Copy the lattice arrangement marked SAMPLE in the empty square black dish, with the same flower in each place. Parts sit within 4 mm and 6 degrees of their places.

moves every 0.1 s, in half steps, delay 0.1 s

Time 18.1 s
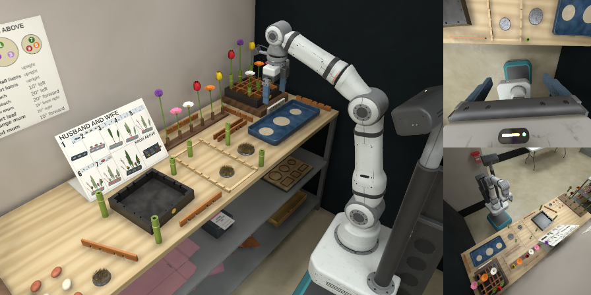C535 R546656546501600500560500580110e609637492

hold
R513506505500506500500
R533516514500516500500
R559528526500530500500
R580540537500542500500
R593546542500550500500
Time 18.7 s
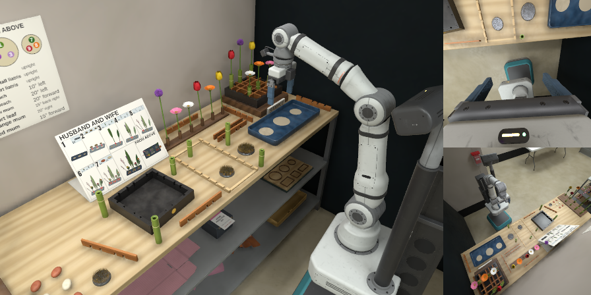C535 R556661551500600499574500567110e616636488

R599548544500552500500
R601550545500552500500
R601550545501552498500
R601550545501552498500
R601550545501552498500
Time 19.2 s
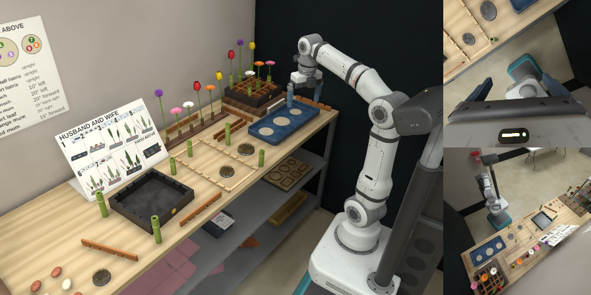C535 R582674563500600499596501526110e623635482

R598550546501550498500
R593546544501548498500
R576538536503540499500
R557528525503528499500
R533514514501516498500
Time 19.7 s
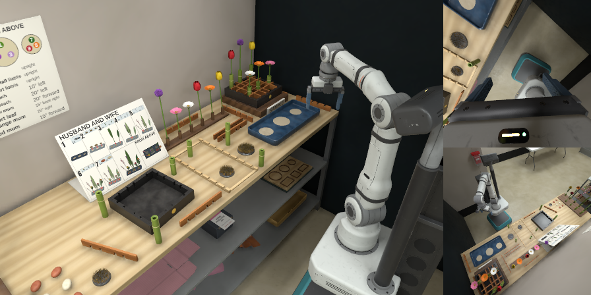C535 R603685572499600499599501489110e623635482

R512506507
hold
hold
hold
B500500497
B499500489
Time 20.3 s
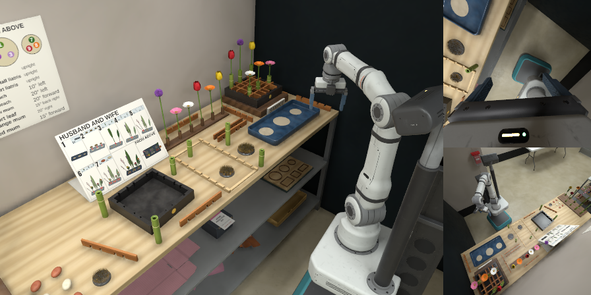C535 R604686573500600499599500486110e623635482

B498500477
R502500501 B496500462
B495500446
R502500501 B495500432
B494500420
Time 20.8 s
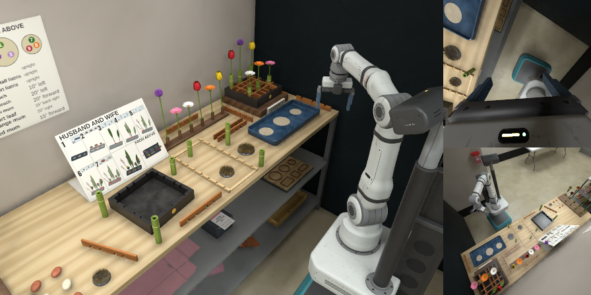C535 R618685574500600499597500476110e626635482

R502500501500502500500 B493501409
B492500397
B493500389
R501502504 B491501382
B492501377
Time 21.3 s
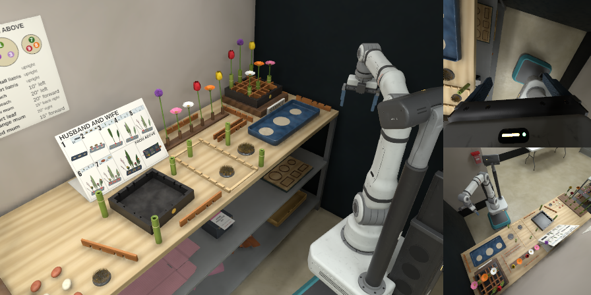C535 R647685571500600500587500451110e631635481

R502500501 B494499376
B492502379
B490502384
B493498394
B492500400
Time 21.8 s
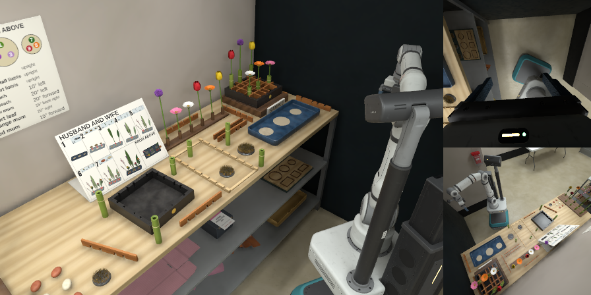C535 R677686564499600499571500430110e638635480

B492501411
R498498499 B494498422
B494500434
B496500447
R499500502 B499499461
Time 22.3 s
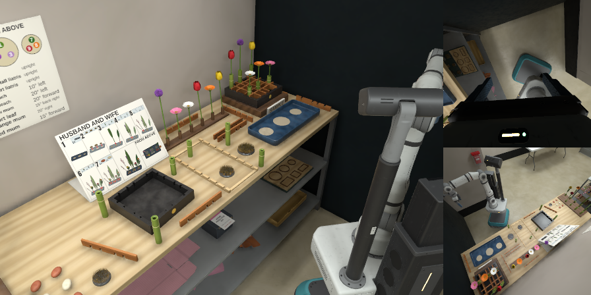C535 R695685552500600500557500418110e641635477

hold
hold
R499500502500498500500
hold
hold
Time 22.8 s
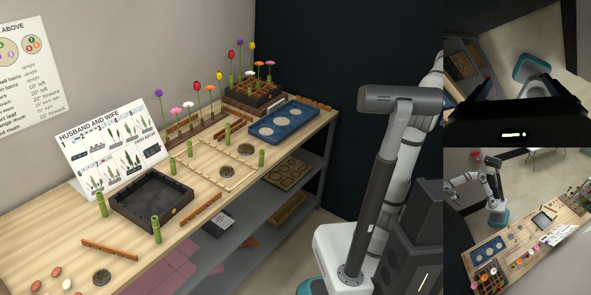C535 R698686550500600499554500416110e642635477

hold
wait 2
B500500500
B503500500
B511500500
B521500500
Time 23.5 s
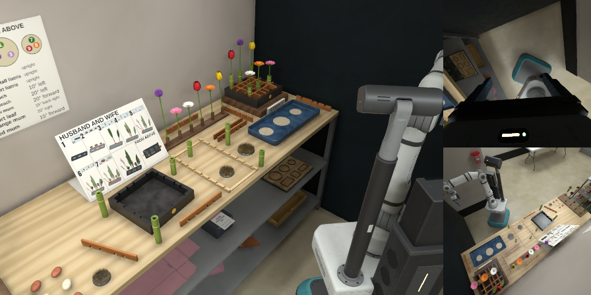C535 R698685551500600500554500416110e642635479

B531500500
B539500501
B546501501
B551501501
B555501501
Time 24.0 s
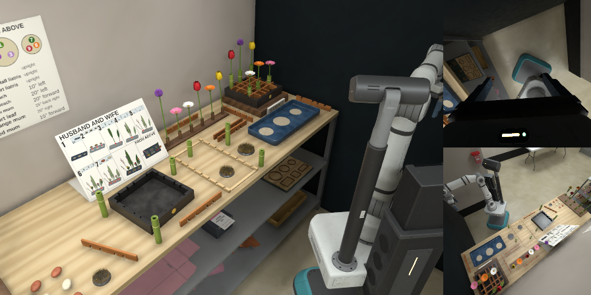C535 R697685570500600500554500416110e640635499

B556501501
B554501501
B550501500
B545501500
B538501500
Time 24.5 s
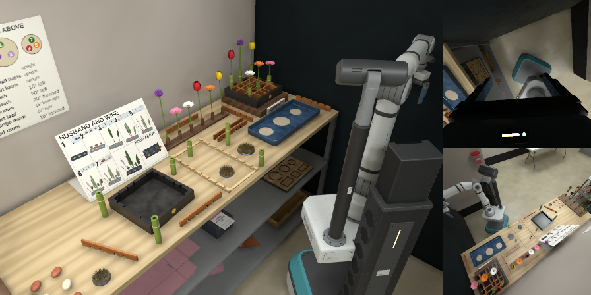C535 R695686599500600499554500416110e639635526

B530501500
B519501500
B509501500
hold
hold
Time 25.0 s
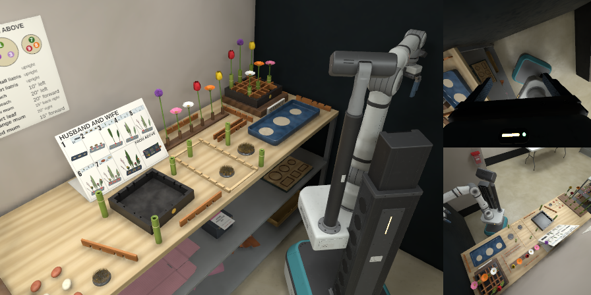C535 R695685607500600499554500416110e638635534

hold
hold
B500500501
B501500506
B503500516
B505500532
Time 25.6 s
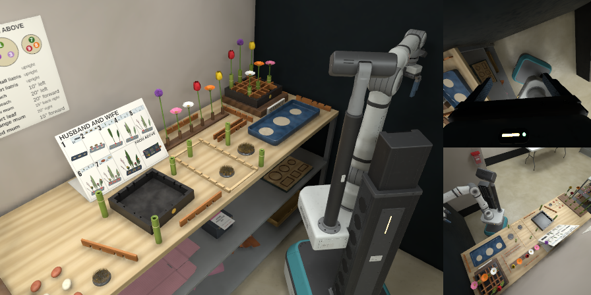C535 R694685608500600499555500416110e638635535

R497500501 B507500548
B508500564
B511501576
R499500502 B513501590
B514501600
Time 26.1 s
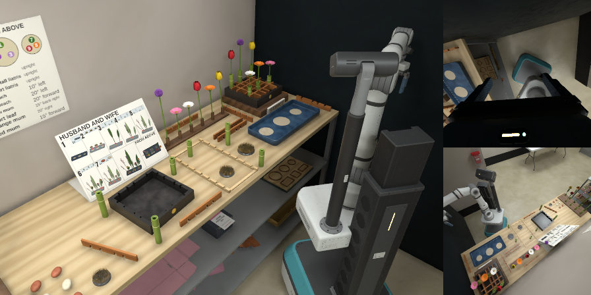C535 R678685621500600499567500425110e634635539

R497500501 B514501609
B515503615
R496500501500498500500 B515503617
B513502618
B514505614
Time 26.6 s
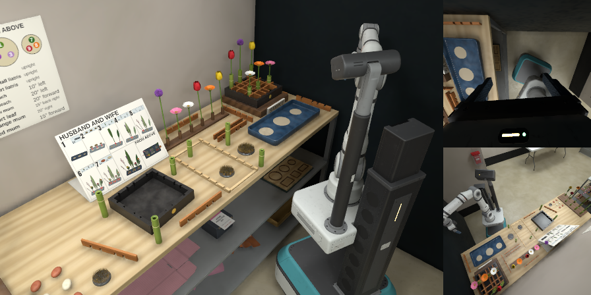C535 R648685635500600499586500448110e628635545

B514505602
B510502590
B511506575
R489500500 B507505561
B504504548
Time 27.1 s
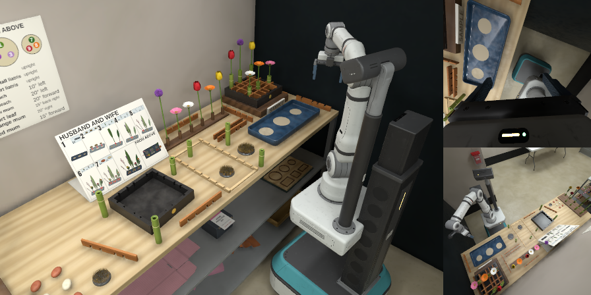C535 R616686640501600499595499470110e621635548

R504500499500502500500 B503507532
R496500501 B501507521
hold
R503498499
hold
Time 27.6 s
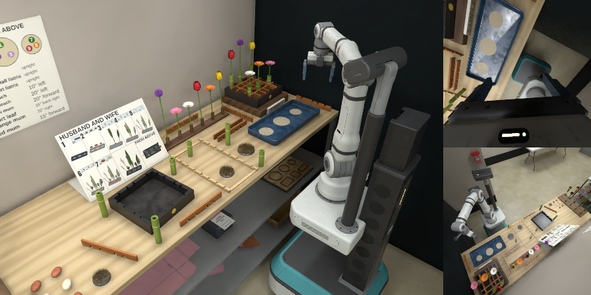C535 R610685641500600499597499476110e619635549

hold
R500500500
hold
hold
hold
B503500500
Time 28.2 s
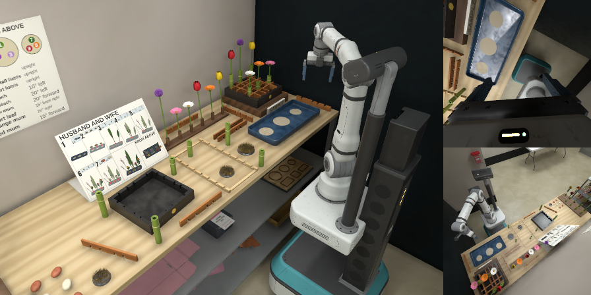C535 R610685640500600499597499476110e619635549

B512500499
B523500498
B528500495
B524499492
B514499492
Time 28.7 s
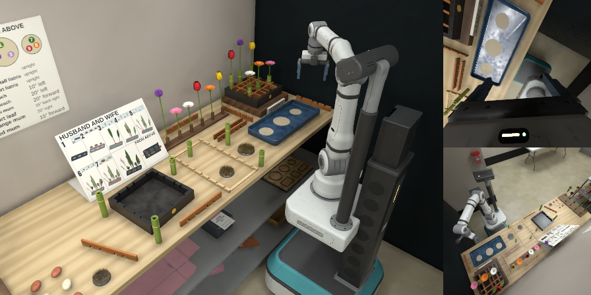C535 R602686647501600499597499477110e612635555

hold
hold
hold
hold
R504516523499520502460 B500500500
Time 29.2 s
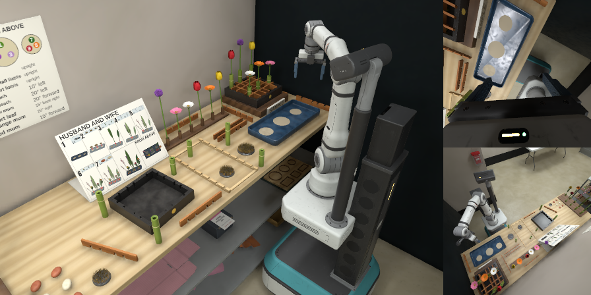C535 R602685648500600499597499476110e611635556

R511534546501540503460
R517552570503560503460
R519558577503570503460
R521560584502574505460
R522562587505574504460
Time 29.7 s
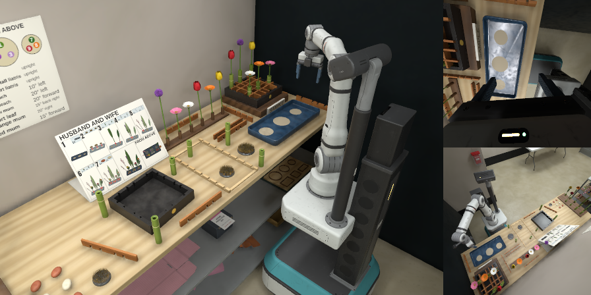C535 R606698665498600501573502431079e610637571

R522562587505576504460
R523562585506576502460
R524564587506576502464
R523562585508574501500
R522560587508574501500
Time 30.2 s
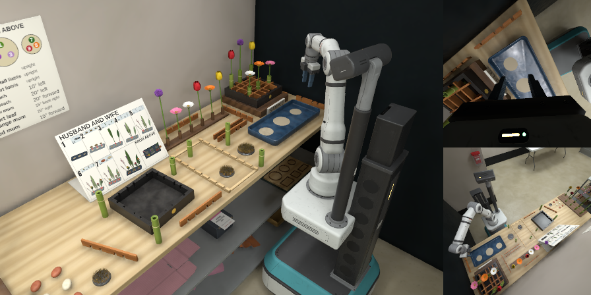C535 R612714686498600507514507401034e611642590

R522562587506576500500
R524562585507576498500
R524562585507574498500
R525564584505572498500
R523566578505568498500
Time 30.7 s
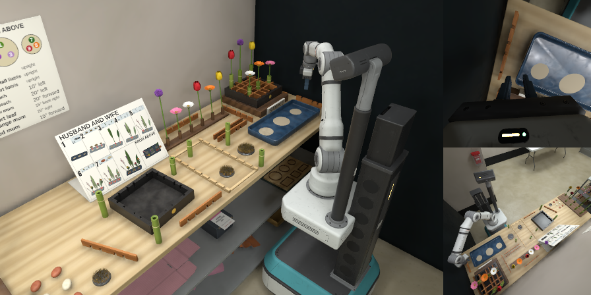C535 R617728706505599510456511411025e612653611

R518562556503548497500
R511550529503524497500
R505528510503508499500
R501510503
hold
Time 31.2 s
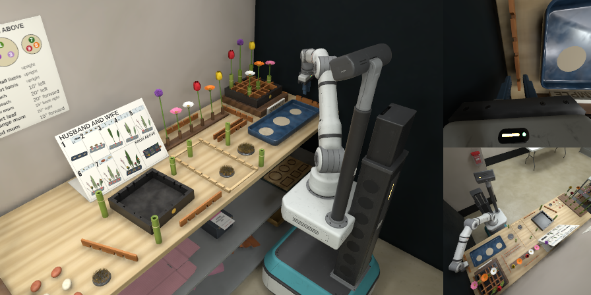C535 R620741716509599510432513428025e612660620

hold
hold
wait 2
R500520500
R501540503
R502552505
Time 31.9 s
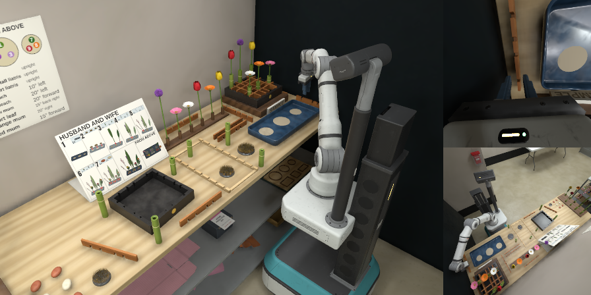C535 R620743716509599510432514428025e612661621

R504548506500498500500
R503544503
R503536503
R502520501
hold
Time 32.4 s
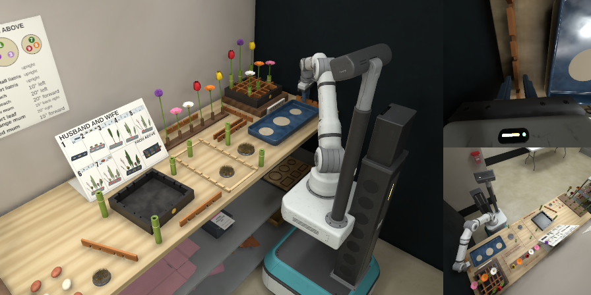C535 R621755717509599510433514427025e613664624

hold
R500498500500500500475
hold
hold
hold
hold
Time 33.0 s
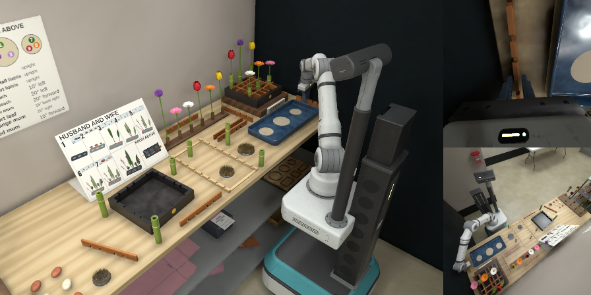C535 R621755717509599510433514427008e613664624

hold
hold
hold
R497472497
R494440494
R486408486500498500500
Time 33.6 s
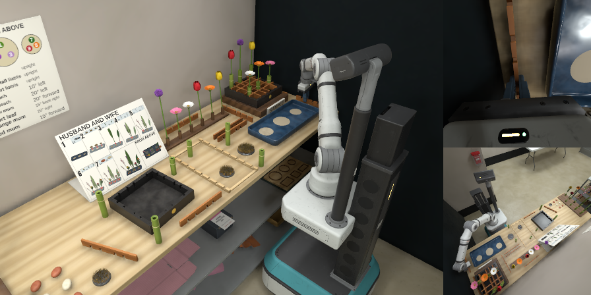C535 R621751717509599510433514427007e612662622

R479398482500494500500
R468398471500484500500
R454404462498474499500
R427414444498458499500
R401424428498442499500
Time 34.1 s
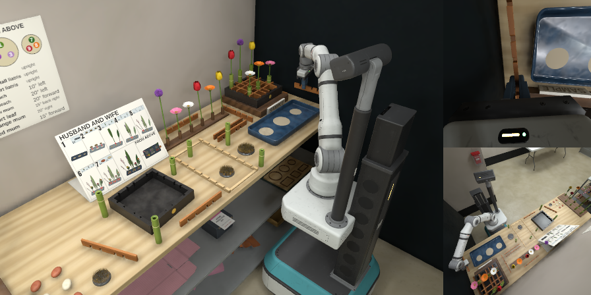C535 R612727710508599511443514419007e609652609

R378444409497424501500
R366464400496412501500
R359480396496408501500
R356484393496406499500
R357490389496406499500
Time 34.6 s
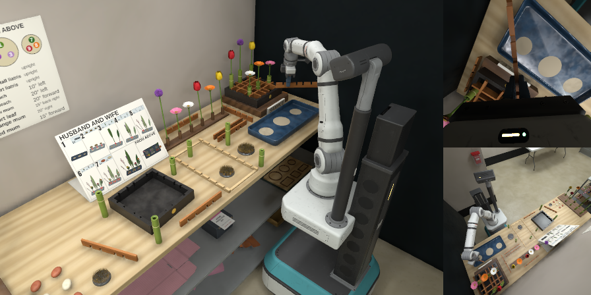C535 R580715686500599512511512401007e601641587

R358492387496406499500
R363498385496408499500
R364502381496408499500
R368504376497408497500
R372504373499408497500
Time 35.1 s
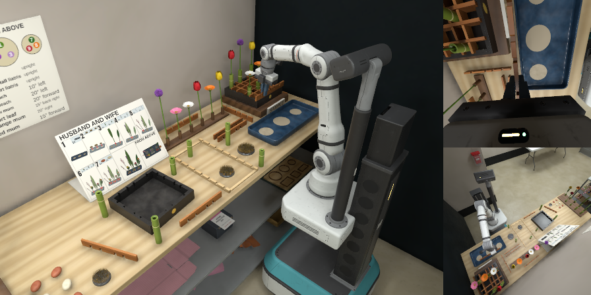C535 R545714656494600507580509441007e597638574

R377502370499410497500
R377500368499410497500
R380502367499410497500
R381502363499410497500
R386504361501410498500
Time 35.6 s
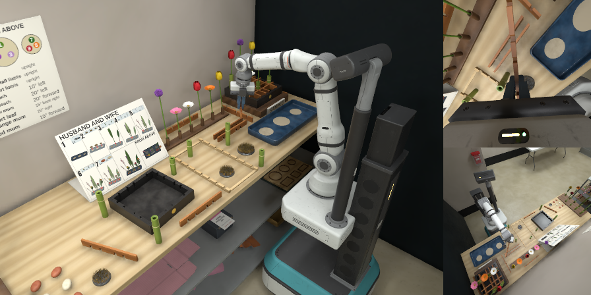C535 R514714623494600502598506517007e590638567

R390508358500408500500
R392514357500408500500
R397518354501408498500
R401522351503410499500
R403524350502410501500
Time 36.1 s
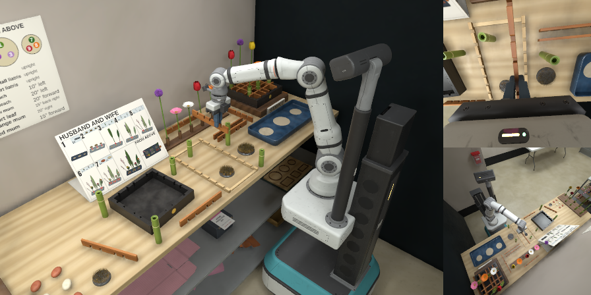C535 R487717587496600499556503583007e576642562

R406526349502408501500
R406528349502408501500
R406528347501408503500
R406528349501408503500
R406528349501410503500
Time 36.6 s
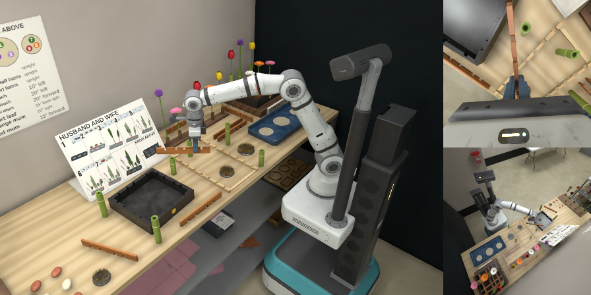C535 R463723548497600498478501598007e555652550

R409530352501412503500
R422546374501424503500
R440560402499440502500
R463562444499466502500
R483550477499486502500
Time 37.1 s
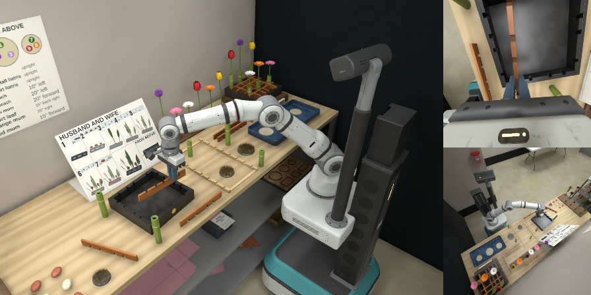C535 R444735516498600497422500563007e536671537

R497528497
hold
hold
R500500500
hold
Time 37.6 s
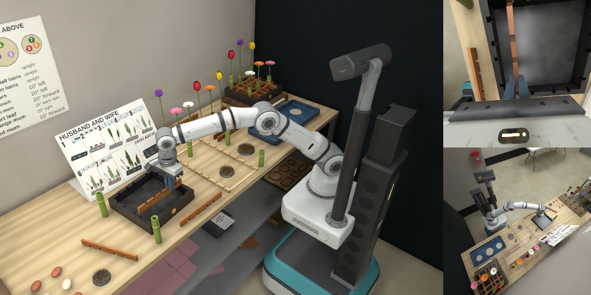C535 R443739516497600497422500562007e536671537

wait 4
R499508504
R498516506500498500500
R495518507498498499500
R495514507
R502510505
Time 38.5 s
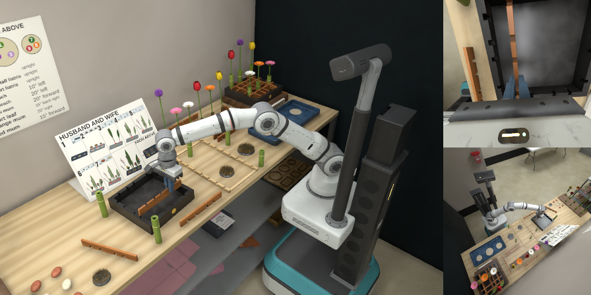C535 R443742517498600496421501562007e535672537

R509510503499500502500
R505508504
R496506505
R499512502
R503512497503500499500
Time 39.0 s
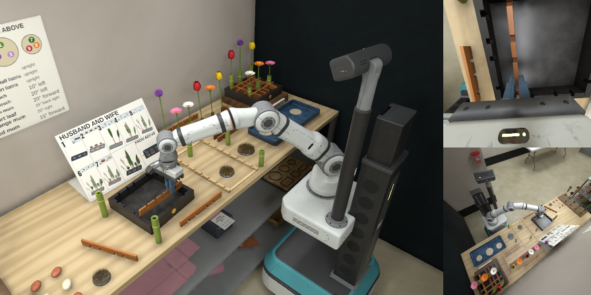C535 R443744517497600496421501562007e535672538

R503510499504498499500
R497512501504500495500
R497516501505500493500
R500514500506500496500
R500506500
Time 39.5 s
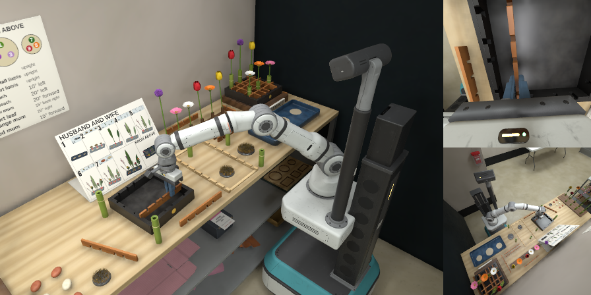C535 R443747517500600500421500561007e533674536

hold
hold
R500504500500500500514
hold
hold
hold
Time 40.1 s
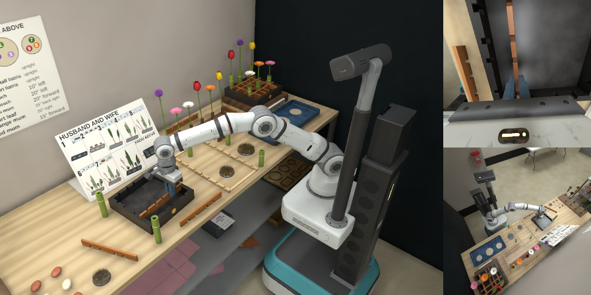C535 R443748517501600501421500562016e533675536

hold
hold
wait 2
R501470498
R500438500
R504408506
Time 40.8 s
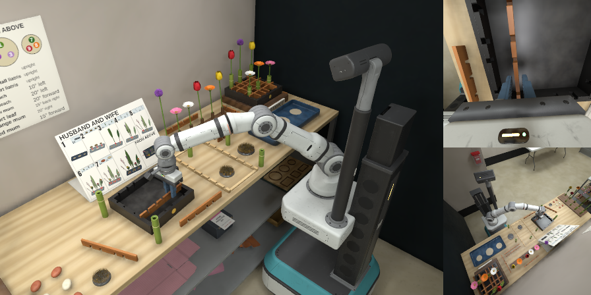C535 R443742517500600501421500562021e534674536

R508398518498504499497
R520396544497508501500
R533406574497514501500
R551422612497522501500
R565440638497528501500
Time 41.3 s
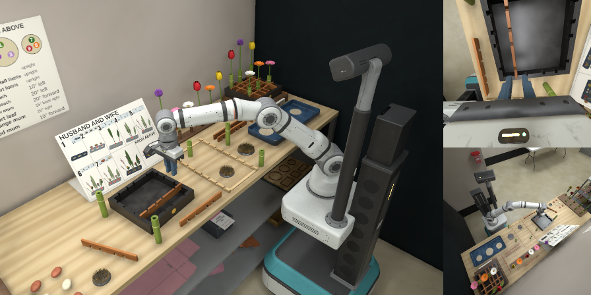C535 R450718531499600499428501569021e543663544

R572450654497530503500
R573454656499530504500
R576460655499530504500
R580464655499532504500
R585470654499532504500
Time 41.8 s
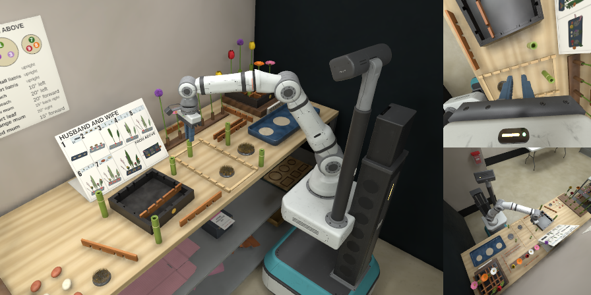C535 R467708567495600496446501584018e564647560

R590478652499532504500
R597488650499530504500
R602496647501530504500
R605502644501532503500
R606504643501532503500
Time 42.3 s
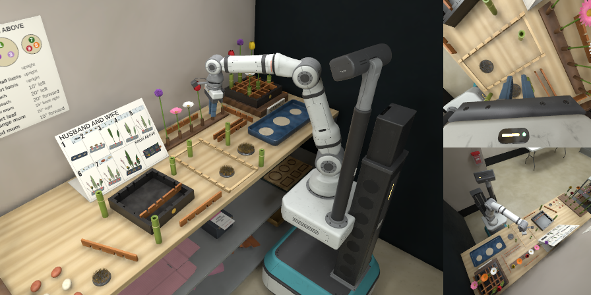C535 R491704605490599497472500596018e583640568

R608506643501532504500
R608506643501532504500
R608506643501530503500
R607506645501530503500
R607506645503532503500
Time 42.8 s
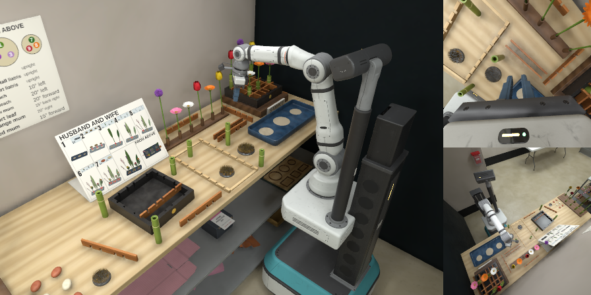C535 R522705645485599499502501600018e592639575

R609506646502532505500
R607506645502532505500
R608508648503532503500
R609508646503530503500
R609508646503530503500
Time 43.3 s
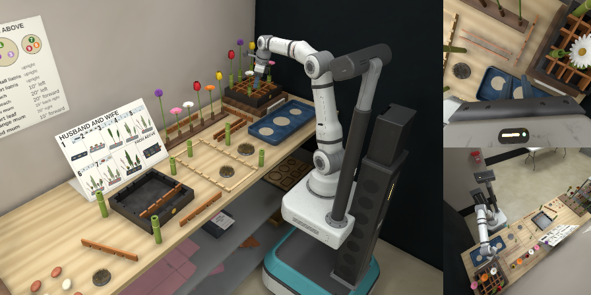C535 R547707678482598505527500596018e595644592

R608506648503532503500
R608508648503532503500
R609516646503532503500
R608530643503530503500
R598562633503528503500
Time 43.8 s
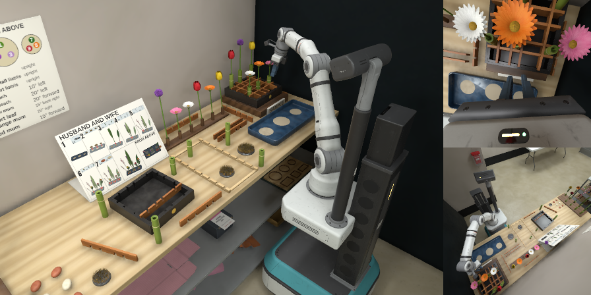C535 R577710718480597512554501584018e601660619

R586594621505524504500
R563618591504518501500
R543620562504512501500
R523598536503508499500
R512568519
